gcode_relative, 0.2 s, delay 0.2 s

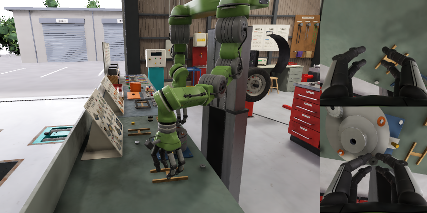R 256 46 133, 0 -1 -100, -14 -99 1, 7, tips 18 -12 147, 18 12 146, -18 12 146, -18 -12 147. L 514 355 99, -1 0 -100, 18 -98 0, 37, tips 19 27 146, 18 -26 147, -18 -26 147, -18 27 146. Base. Camera 863 918 519, -48 -83 -28, -87 50 -1

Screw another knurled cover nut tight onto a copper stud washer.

T1 G91 G1 X0.7 Y0.5 Z-2.4 A-0.1 B0.1 C23.7 S7.8
T2 G91 G1 X0.0 Y0.0 Z0.0 A0.0 B0.0 C0.0 S37.5
